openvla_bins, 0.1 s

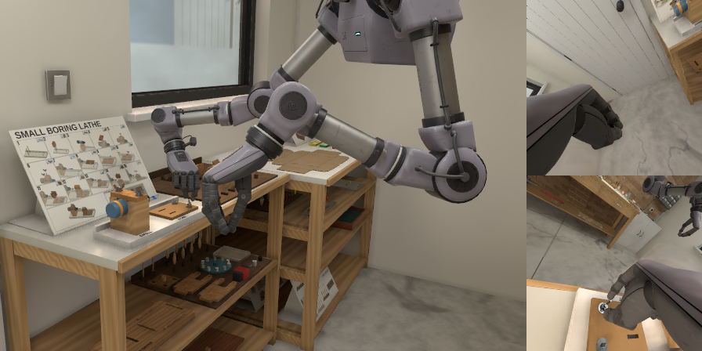R -226 61 1443, -4 97 23, 59 21 -78, 6, tips 15 31 125, 22 62 125, 5 43 74, -11 40 66, -27 37 59. L -60 82 796, 0 100 9, 100 0 2, 0, tips 14 -41 124, 21 -51 125, 5 -50 125, -11 -51 122, -29 -52 109. Base. Camera 493, 4 -97 -25

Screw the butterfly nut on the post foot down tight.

128 133 129 128 122 126 15 128 128 128 128 128 128 128 128 128 128 128 128 128 128 128 128 128 128 128 128 128 1 128 128 128 128 128 128 128 128 128 128 128 128 128 128 128 128 128 128
